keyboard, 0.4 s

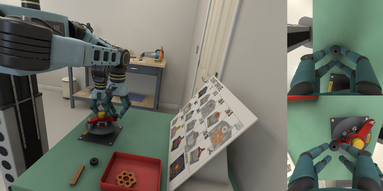R -84 304 606, 0 100 0, -98 0 21, 26, tips 18 -22 131, 19 20 131, -19 17 130, -19 -17 130. L -182 386 750, 0 100 0, 100 0 -2, 20, tips 19 19 131, 19 -17 131, -19 -6 128, -19 7 128. Base. Camera 403, 3 34 94, 100 -9 0

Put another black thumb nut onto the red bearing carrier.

R> a6 r1 q19 x20 thumb 0 6 -3 index 0 -10 -5 middle 0 -12 -4 ring 0 10 -5 L> x15
